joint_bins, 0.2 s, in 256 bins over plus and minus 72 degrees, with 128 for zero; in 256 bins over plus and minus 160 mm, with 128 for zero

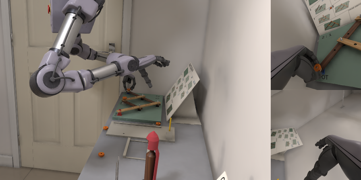R joints -35 30 140 -161 20 168, 351 -149 346, 70 8 -71, 60 48 64, 96, tips 15 -12 123, 26 105 124, 5 106 125, -16 106 122, -40 102 103. L joints -4 33 74 36 -36 -1, 421 534 57, -1 0 -100, -99 -14 1, 25, tips 15 -28 125, 22 -67 125, 5 -68 125, -12 -43 56, -28 -40 51. Torso joints 579. Base. Camera -109 -1347 690, 28 91 -31, 96 -28 6

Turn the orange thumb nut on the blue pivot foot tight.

128 128 128 128 128 128 255 128 128 128 128 128 128 128 128 128 128 128 128 128 128 128 129 120 127 88 122 180 71 128 128 128 128 128 128 128 128 128 128 128 128 128 128 128 128 128 128 128
